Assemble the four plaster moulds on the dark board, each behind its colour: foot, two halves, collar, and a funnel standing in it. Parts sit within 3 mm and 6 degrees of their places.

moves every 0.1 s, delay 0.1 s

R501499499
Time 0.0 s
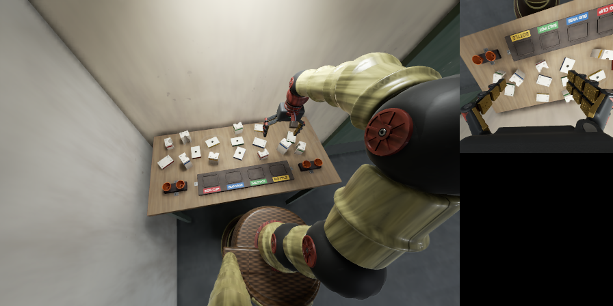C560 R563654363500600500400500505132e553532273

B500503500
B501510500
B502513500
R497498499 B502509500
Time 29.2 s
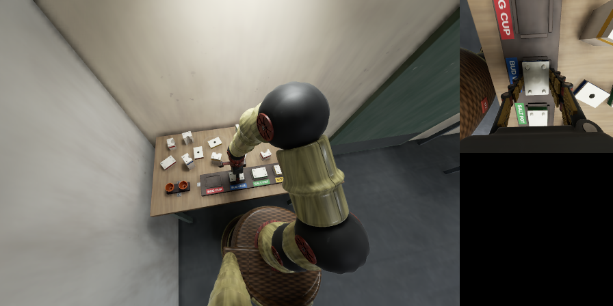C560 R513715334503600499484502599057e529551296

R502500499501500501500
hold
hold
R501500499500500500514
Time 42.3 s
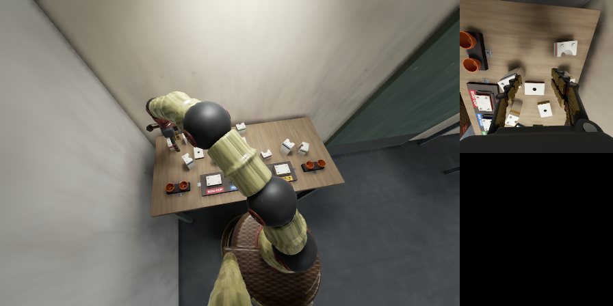C561 R425691376501600499471501596071e490573309

R463515532501497501500
R470520526
R478522518501499501500
R488518509
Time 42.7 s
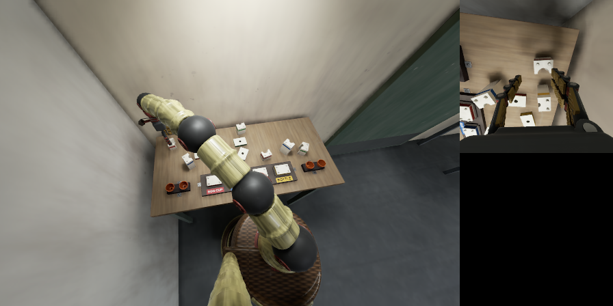C561 R410698390502600499467501594071e480595319

R496512503
R500504500
hold
hold
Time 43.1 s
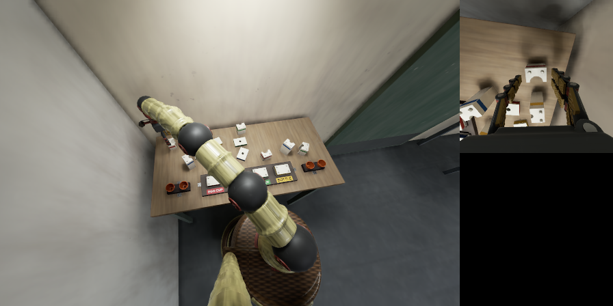C561 R406704393501600500467500594071e478604321

hold
R502505498
R502512498500499501500
R502520498
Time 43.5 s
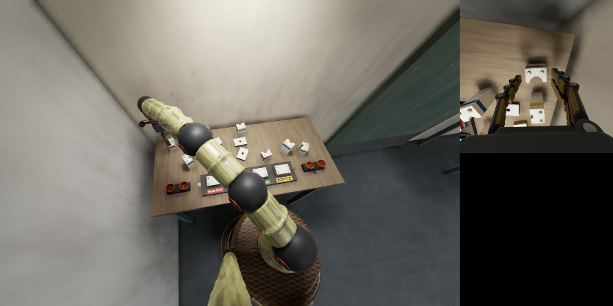C561 R406705393501600500467500594071e478604321

R501522498500500501478
R502519498500500500500
R502512498
hold
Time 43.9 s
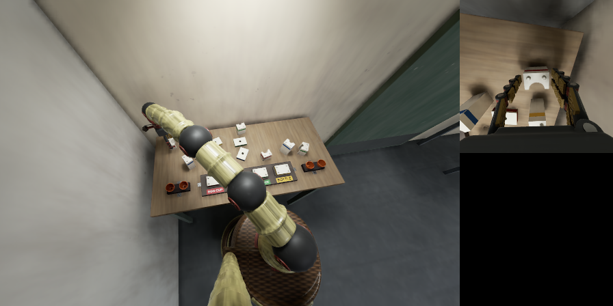C561 R406715392500600499466501594071e477609322

R502499498
hold
hold
hold
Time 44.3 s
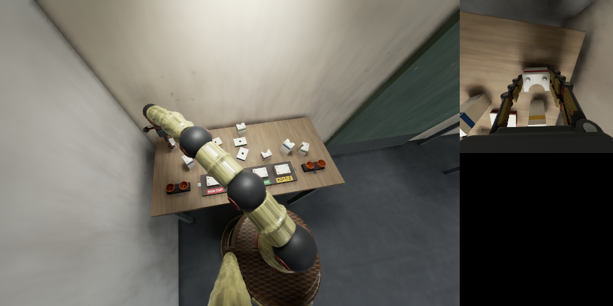C561 R406716393500600500466500594058e477610322

hold
R501491498
R502482498
R505467495
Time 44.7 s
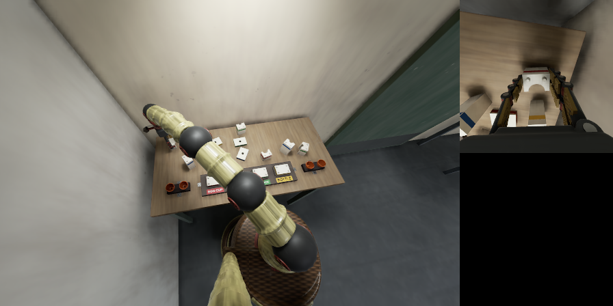C561 R406715392500600500466500594057e477609322

R510455490
R517449483500501500500
R524451477500502500500
R531460471500503500500
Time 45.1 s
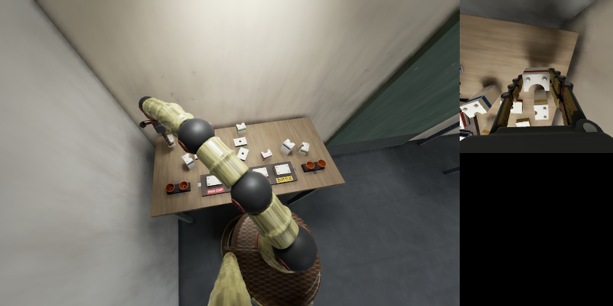C561 R411697388500600500467499594057e484587315

R535468467499503499500
R539476464499503499500
R540482462499503499500
R542488460499503499500
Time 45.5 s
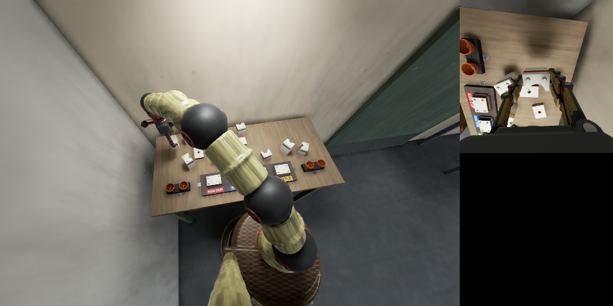C561 R425685374499600501471499596057e495566305

R542492460499503499500
R542496460499503499500
R542499460500503499500
R543501460500503499500
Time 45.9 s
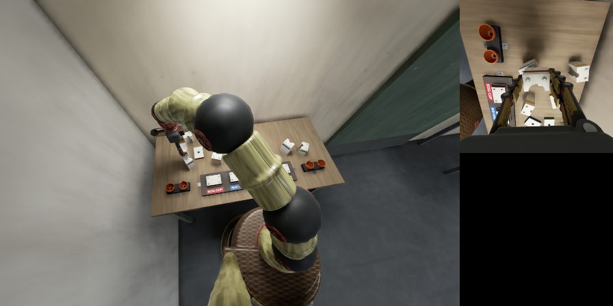C561 R440683360499600500475499597057e503556296

R542503460499503500500
R542505461499503500500
R542508461499503499500
R539513463499503499500
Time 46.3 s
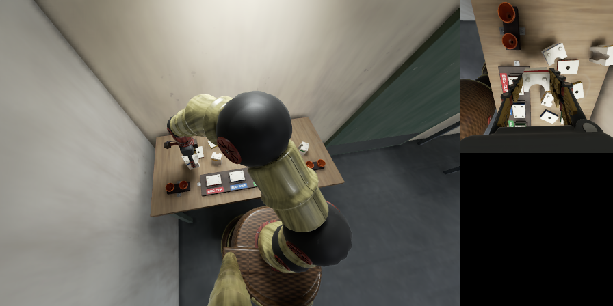C560 R457685343499600501479499598057e514547286

R535520466500503499500
R527526474
R518528483500501500500
R510523491499501500500
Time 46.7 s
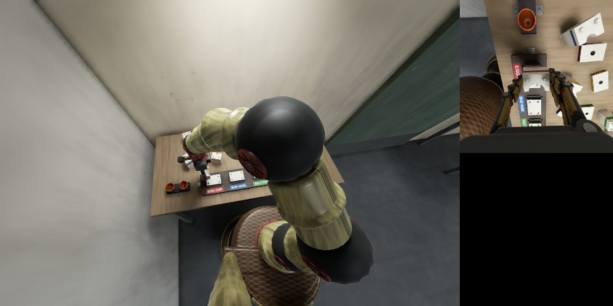C560 R471694330500600501482499598057e519545281

R505515496
R502506498
hold
hold
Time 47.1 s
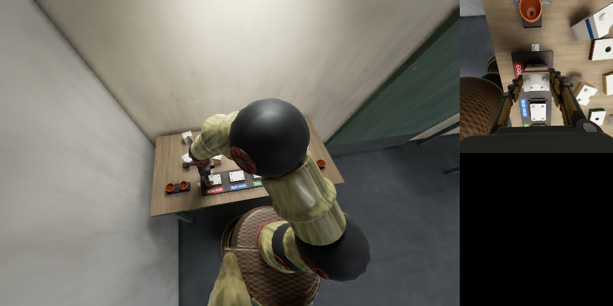C561 R474702327500600500483500599057e517547283

R501497499
hold
R500500500
R501502500
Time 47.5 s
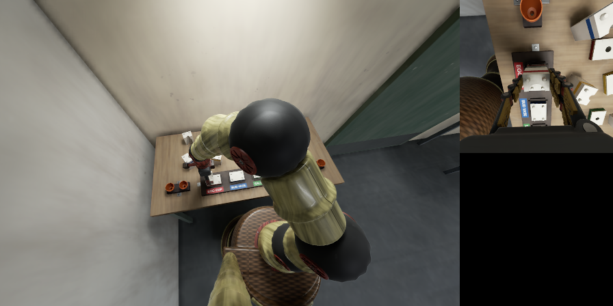C560 R474702328500600500483500599057e517547283

R501503499
R501503499
R501503499
R501503499
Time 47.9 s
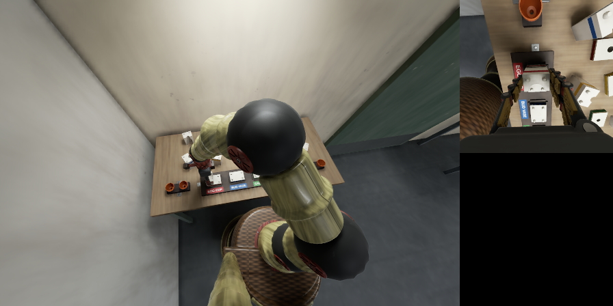C560 R474703328500600500483500599057e516548284

R501502499
hold
R500499499
hold
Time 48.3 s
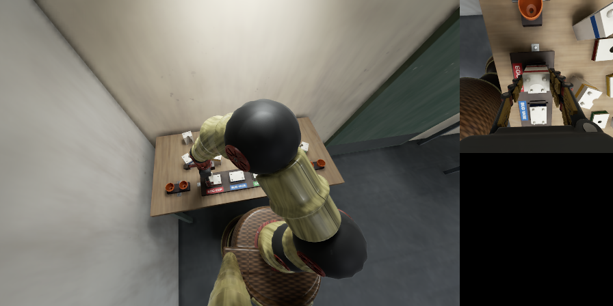C560 R474705328500600500483500599057e515549285

hold
hold
R501498499500500500514
hold
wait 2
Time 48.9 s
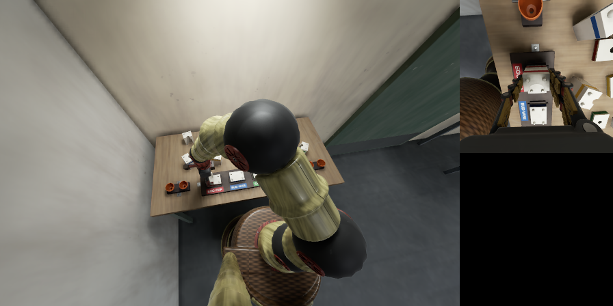C560 R474705328500600500483500599058e515549285

hold
hold
hold
hold
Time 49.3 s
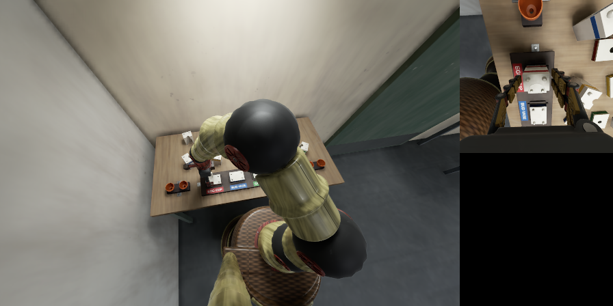C560 R474705328500600500483500599072e515549285

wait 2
R501492499
R501485499
R500475501501499500500
R497468503500498500500
R489467508500495500500
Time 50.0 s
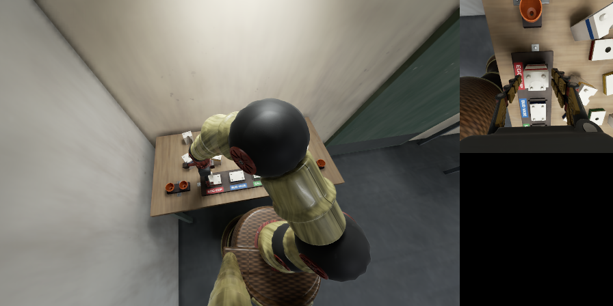C560 R473698328500600501482499598072e519545281

R481471515500492500500
R472478523500489500500
R466483529500486500500
R462489532500484499500
